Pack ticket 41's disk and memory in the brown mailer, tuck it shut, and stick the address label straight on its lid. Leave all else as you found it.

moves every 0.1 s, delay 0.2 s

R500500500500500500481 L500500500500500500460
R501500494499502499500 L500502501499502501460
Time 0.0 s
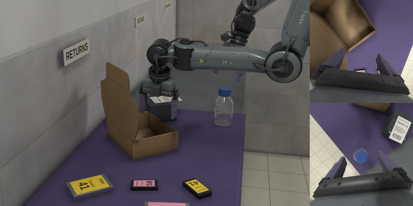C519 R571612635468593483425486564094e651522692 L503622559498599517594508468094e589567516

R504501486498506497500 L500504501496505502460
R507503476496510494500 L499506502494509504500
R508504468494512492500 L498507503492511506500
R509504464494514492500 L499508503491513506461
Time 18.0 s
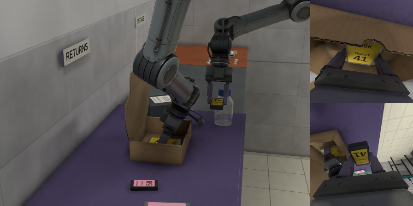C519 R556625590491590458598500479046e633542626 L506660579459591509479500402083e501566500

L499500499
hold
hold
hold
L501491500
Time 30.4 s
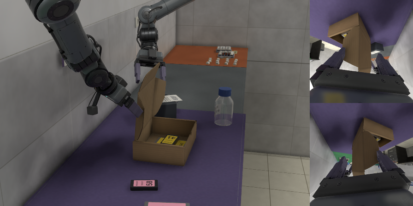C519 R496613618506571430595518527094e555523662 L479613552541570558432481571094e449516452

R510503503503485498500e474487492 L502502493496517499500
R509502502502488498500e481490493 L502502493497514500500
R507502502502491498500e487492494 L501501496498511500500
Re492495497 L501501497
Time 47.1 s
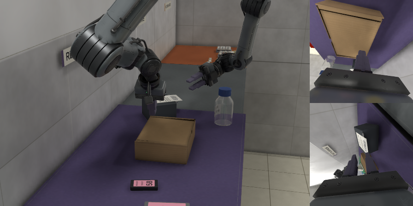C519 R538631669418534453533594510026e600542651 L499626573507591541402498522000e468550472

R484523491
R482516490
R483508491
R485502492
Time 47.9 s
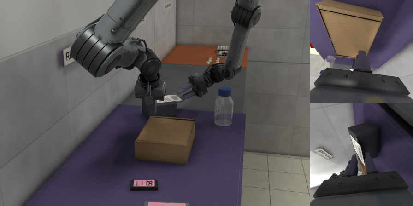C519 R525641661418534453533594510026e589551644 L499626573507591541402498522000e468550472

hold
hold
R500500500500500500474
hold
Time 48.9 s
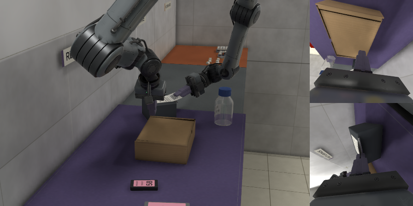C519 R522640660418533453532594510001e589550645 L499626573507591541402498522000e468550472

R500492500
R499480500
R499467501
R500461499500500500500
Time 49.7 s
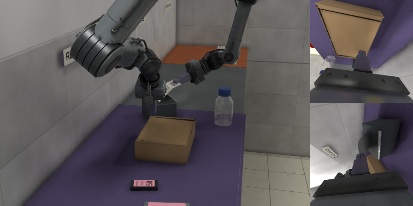C519 R521624658418533454532594510000e595528663 L499626573507591541402498522000e468550472

R481493451499508503500e496503500
R482494452500508503500
R485495453500508504500
R489498451500509504500
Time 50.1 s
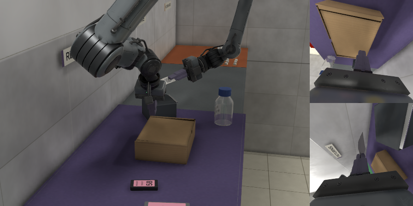C519 R515616640412530463530595506000e597521666 L499626573507591541402498522000e468550472

R494502450500509503500
R499505451499509503500
R505508452499509503500e494536475
R510511452500508503500
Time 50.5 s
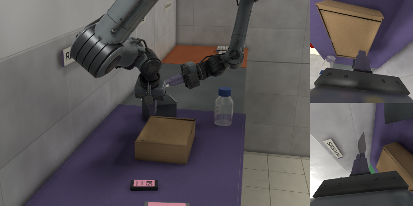C519 R510615619407526475526597503000e595530662 L499626573507591541402498522000e468550472

R513514454500508503500
R515515454500508503500e512538456
R515515455500508503500e523534450
R514514459500507503500e527528448
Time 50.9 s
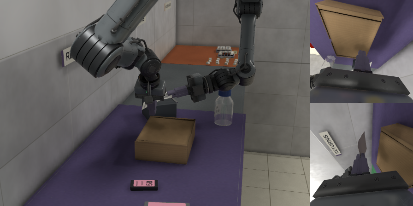C519 R513620598403521488522598499000e594546648 L499626573507591541402498522000e468550472

R511511469500506502500e522519457
R508507479500504501500e515511470
R504503490e508505485
hold
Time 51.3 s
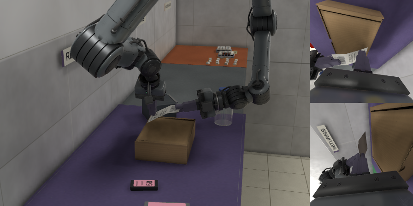C519 R519626580402518498518598497000e603559627 L499626573507591541402498522000e468550472

R499500501500500500500
hold
R500501500
R500509500
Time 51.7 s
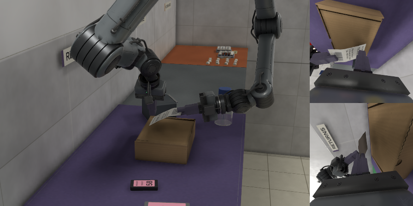C519 R520627578401517500517598497000e606560623 L499626573507591541402498522000e468550472

R500519500 L500501501
R501525499 L501505505
R502526499 L502510512
R504522499 L503517519
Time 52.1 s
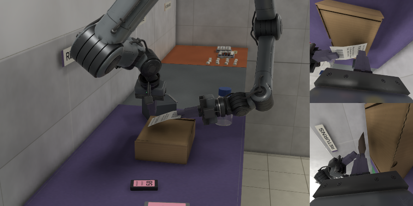C519 R520631578401517500517598497000e605561621 L499626573507591541402498522000e468550472

R504516500 L504521523
R503510500 L504523523500499500500
L503522518
L501519510
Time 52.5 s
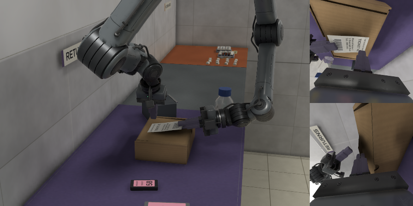C519 R521641577401517500517599496000e603565612 L500633580507591541402498522000e471553480

L500516504
L499514500
L500512500
L500507500
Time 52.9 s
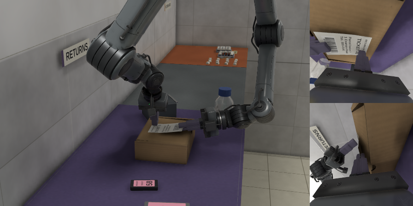C519 R522642577401517500517598497000e603565611 L501642586507591541402498521000e475556486

R500500500500500500513
hold
hold
hold
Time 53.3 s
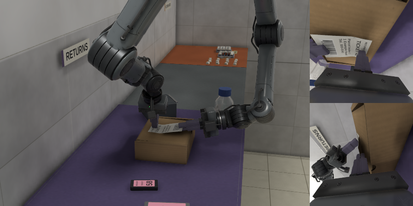C519 R522642577401517500517598496000e603565611 L501643586507591541402498521000e475556486

hold
hold
hold
hold
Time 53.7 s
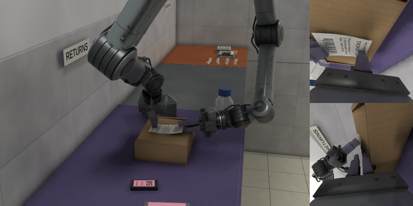C519 R521641577401517500517599496013e603565611 L501643586507591541402498521000e475556486

R507500500
R514499500e512496499
R521499500
R522499501
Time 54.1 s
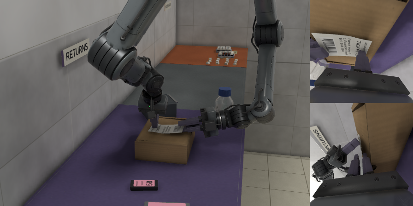C519 R522641577401516500516599496013e604565611 L501643586507591541402498521000e475556486

R520498501
R521495501500500500537e518493500 L501506499
R523487501 L504500499
R525478500e524485514 L509494498
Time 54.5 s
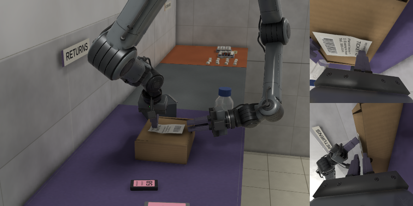C519 R530640577401517500517598496014e609563611 L501643586507591541402498521000e475556486

R524472500e526481518 L522493496e502501496
R523470500 L530498493e506504497
R519476500e518484512 L523506495
R513484500e516487505 L509511498
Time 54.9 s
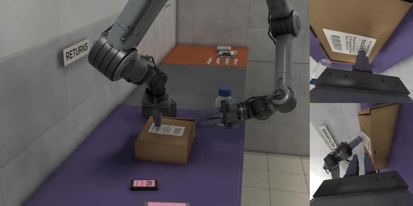C519 R540632577401517500517598496027e620557616 L505642585507591541402498521000e476556485

R505492500 L500508500
L500504499
L503499499
R500500500 L508494498
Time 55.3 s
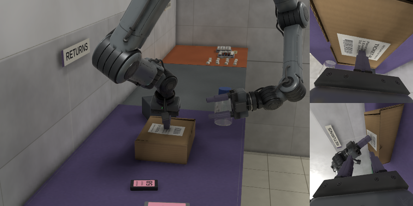C519 R546624577401517500517598496051e626551619 L512644583507591541402498521000e478558485

L520493496
L528498493
L523506495
L509511498
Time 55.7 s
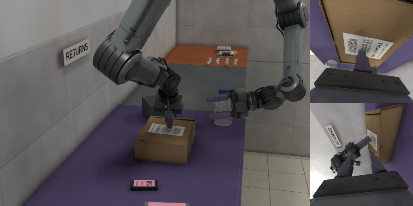C519 R546624577401517500517599496051e626551619 L516642583507591541402498521000e479558484

L501508500
hold
L500505500
R501500500 L500505500500500500500
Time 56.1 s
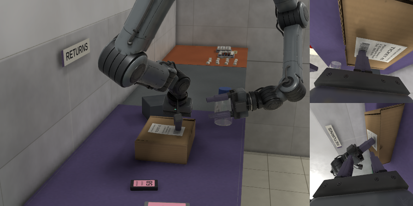C519 R546624577401517500517599496051e626551619 L522644581507591541402498521000e482560484

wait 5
R501500501
hold
hold
hold
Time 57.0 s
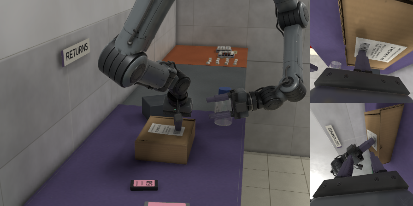C519 R547624577401517500517599496051e626551619 L522644581507591541402498521000e482560484

L500497500500500500540
L500489499500500500540
L497477496500500500540e491495492
L492469491500500500540e488492487
L486468486500500500533
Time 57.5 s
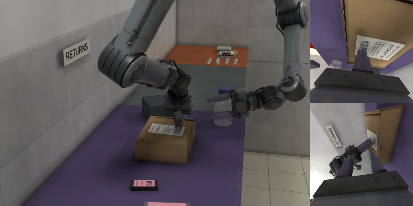C519 R547624578401517500517598496051e626551619 L522640581507591541402498521010e481560484

L483471481
L482472480
L483474482
L487481486
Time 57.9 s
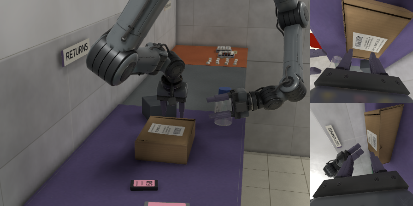C519 R547624577401517500517598496051e626551619 L516627574506591541402497521051e476556476

L491488490
L496494496
hold
hold
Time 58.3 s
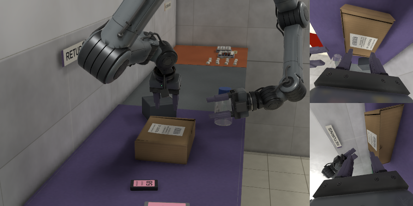C519 R547624577401517500517599496051e626551619 L510619568506591541402497521051e473553468

L500500500
L499501500500500500460
L496506505500500500460
L493512511500500500460
L489517518
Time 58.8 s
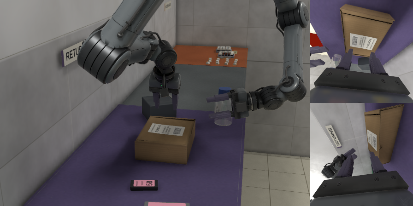C519 R547624578401517500517598496051e626551619 L510619568507591541402498521051e473553468

L486521522500500500460e498502519
L485523523e498502521
L485523522
L487523520
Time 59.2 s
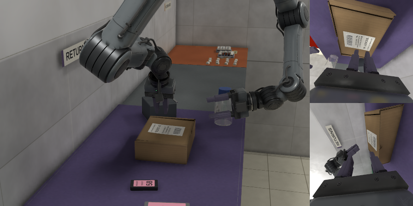C519 R547624577401517500517598496051e626551619 L506626575507591541402498521012e472554474

L488522517
L491521512
L495519506
L499517502
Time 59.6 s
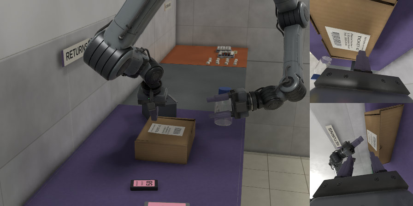C519 R547624578401517500517598496051e626551619 L500636584507591541402498521000e474555483

L500513501
L500507500
hold
hold
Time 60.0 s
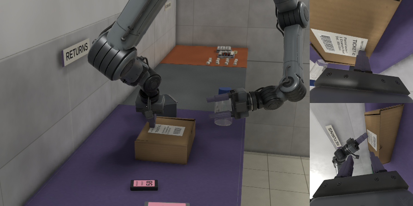C519 R547624577401517500517598496051e626551619 L498643586507591541402498521000e475556486

L500497500500500500540
L501488499500500500540
L504476494500500500540
L508469487500500500540e492494484
